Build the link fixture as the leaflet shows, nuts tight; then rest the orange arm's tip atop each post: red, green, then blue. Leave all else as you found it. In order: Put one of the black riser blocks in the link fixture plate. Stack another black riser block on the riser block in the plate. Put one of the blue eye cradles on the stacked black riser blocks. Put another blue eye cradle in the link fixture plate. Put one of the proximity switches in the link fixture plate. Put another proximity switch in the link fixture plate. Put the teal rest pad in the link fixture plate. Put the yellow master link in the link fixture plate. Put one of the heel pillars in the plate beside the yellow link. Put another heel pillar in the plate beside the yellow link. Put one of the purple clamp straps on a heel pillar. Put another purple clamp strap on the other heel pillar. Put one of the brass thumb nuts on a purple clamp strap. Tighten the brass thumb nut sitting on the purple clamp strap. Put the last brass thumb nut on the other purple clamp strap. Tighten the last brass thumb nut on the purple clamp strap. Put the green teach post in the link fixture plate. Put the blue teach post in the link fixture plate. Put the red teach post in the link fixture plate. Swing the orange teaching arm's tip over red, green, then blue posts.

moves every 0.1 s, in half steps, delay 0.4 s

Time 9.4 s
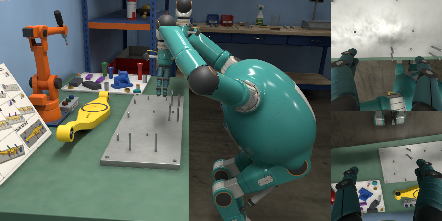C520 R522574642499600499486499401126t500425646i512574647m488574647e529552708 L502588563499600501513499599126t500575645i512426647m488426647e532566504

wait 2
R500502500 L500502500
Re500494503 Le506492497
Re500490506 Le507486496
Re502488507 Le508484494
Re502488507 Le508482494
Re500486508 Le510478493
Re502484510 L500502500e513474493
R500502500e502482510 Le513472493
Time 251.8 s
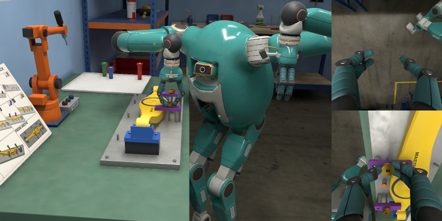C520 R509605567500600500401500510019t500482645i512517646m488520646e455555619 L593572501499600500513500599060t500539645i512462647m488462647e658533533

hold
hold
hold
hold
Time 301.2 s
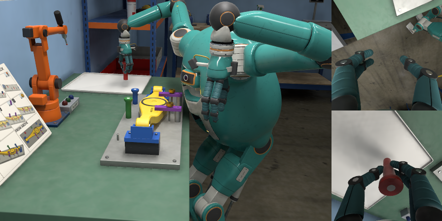C520 R448605698500600501563500422013t500486645i512515646m488517647e517522711 L535572455499600501546500589060t500539645i512462647m488462647e607533463

R510482371500512500500
R509480370500510500500m500478490
R510482368499510499500
R510480371499512499500
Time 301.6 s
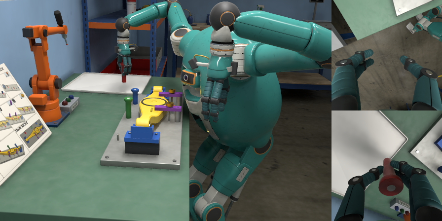C520 R449601669500600501557501418013t500486645i512515646m488517647e509524711 L535572455499600501546500589060t500539645i512462647m488462647e607533463

R510480368499512501500
R509480370499510501500e378538405
R509482370499510499500e390526389
R510482371500510500500
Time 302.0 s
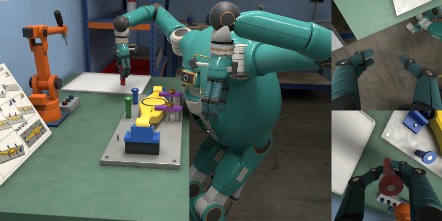C520 R452596640500600501550501413013t500486645i512515646m488517647e486531706 L535572455499600501546500589060t500539645i512462647m488462647e607533463

R510480368500510500500
R511482367500512500500
R513484368499512501500
R512492370497510500500e473494366
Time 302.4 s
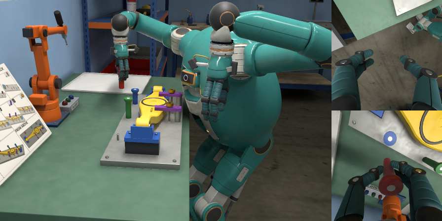C520 R454592611500600500543500410013t500486645i512515646m488517647e459539686 L535572455499600501546500589060t500539645i512462647m488462647e607533463

R510504371497510500500
R510520371499510501500
R510532374499508501500
R510538377499508501500
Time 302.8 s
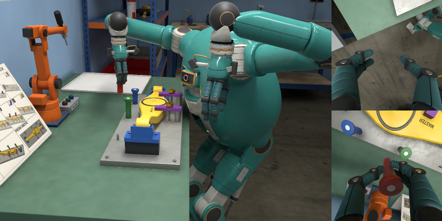C520 R456588582500600501535501406013t500486645i512515646m488517647e444541655 L535572455499600501546500589060t500539645i512462647m488462647e607533463

R509540375497510500500
R510542380497510500500t500524488m500477490e535516389
R508542391499508501500e540516400
R505532416499506501500e537514424
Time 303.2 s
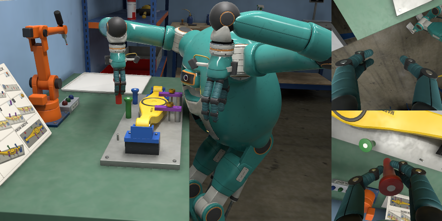C520 R459592554500600501528501404013t500486645i512515646m488517647e443543626 L535572455499600501546500589060t500539645i512462647m488462647e607533463

R503524448
R499514475496502501500
R497508492
R499502499
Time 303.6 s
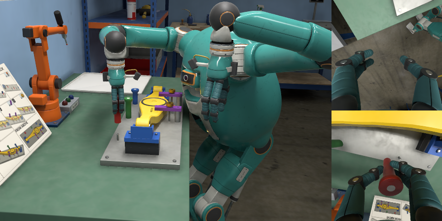C520 R461600528500600501521501402013t500486645i512515646m488517647e450547601 L535572455499600501546500589060t500539645i512462647m488462647e607533463

hold
hold
hold
R500502500499500499500
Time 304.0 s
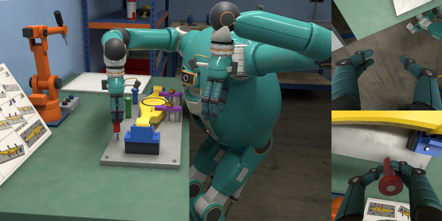C520 R461604520500600500518500402013t500486645i512515646m488517647e454549594 L535572455499600501546500589060t500539645i512462647m488462647e607533463

R503504500496500499500
R504506501493500499500
R504508501493500499500
R503510500494500500500
R501510501
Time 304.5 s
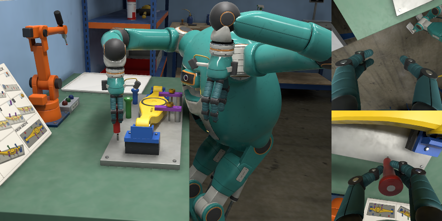C520 R461604520500600499518499402013t500486645i512515646m488517647e454549595 L535572455499600501546500589060t500539645i512462647m488462647e608533463

R500510500
R500510500
R500510500
R500510500
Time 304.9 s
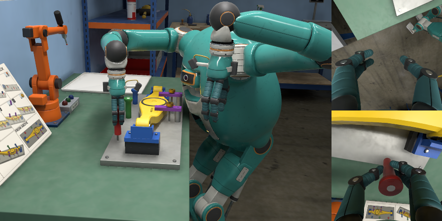C520 R462606520500600495519495402013t500486645i512515646m488517647e452551597 L535572455499600501546500589060t500539645i512462647m488462647e608533463

R500510500
R500510500
R500510500
R500512500
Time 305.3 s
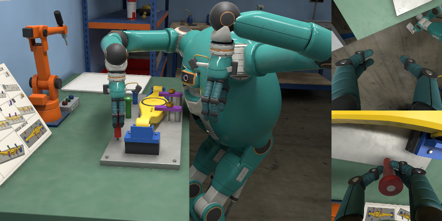C520 R462608520500600495519495402013t500486645i512515646m488517647e452552598 L535572455499600501546500589060t500539645i512462647m488462647e608533463

R500512500
R500510500
R500506500
R500506500
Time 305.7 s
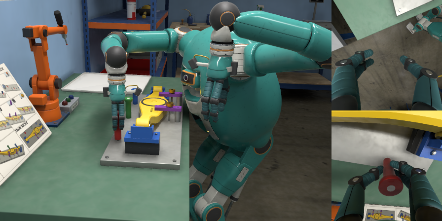C520 R462611520501600495519495402013t500486645i512515646m488517647e452553598 L535572455499600501546500589060t500539645i512462647m488462647e608533463

hold
R500500500
hold
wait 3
Rt500523489m500476489
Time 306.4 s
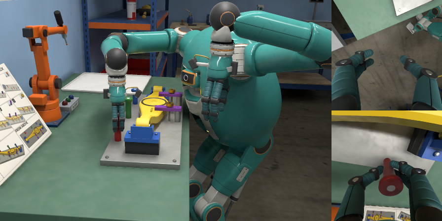C520 R462612520500600495519495402013t500486645i512515646m488517647e452554598 L535572455499600501546500589060t500539645i512462647m488462647e607533463

Rt500512495i500490496m500488495
R500500500t500501500i500499500m500499500
R500498500t500499500i500502500m500501500
Rt500498500i500503500m500503500
R500486500t500497500i500504500m500503500
R500466500t500491500i500508500m500507500
R496436504t500484500i500514500m500513500
R493406510t500487500i500511500m500510500
R481392529503502503500
